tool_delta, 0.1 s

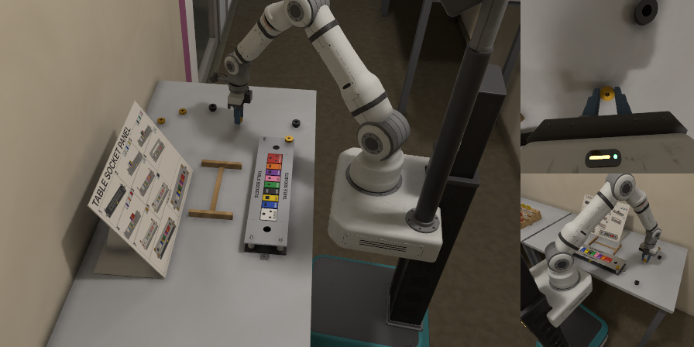R -59 1111 1486, 0 100 0, 23 0 97, 26. Base. Camera 1145, 1 68 73, 100 -1 0

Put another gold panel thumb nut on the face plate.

R486487479500500457474 B500500500
